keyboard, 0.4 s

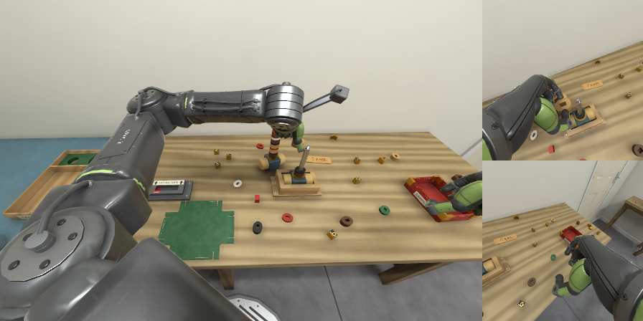R 398 319 206, -21 92 33, 85 0 52, 30, tips 16 16 107, 16 77 108, 6 44 74, -10 40 66, -22 40 59. L 165 337 405, 39 92 2, 2 1 -100, 14, tips 18 -25 107, 19 -62 109, 6 -45 63, -11 -42 56, -22 -42 50. Base. Head 34 45. Camera 554, 0 71 70, 100 0 0

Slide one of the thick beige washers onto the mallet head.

L> d20 w4 q1 x14
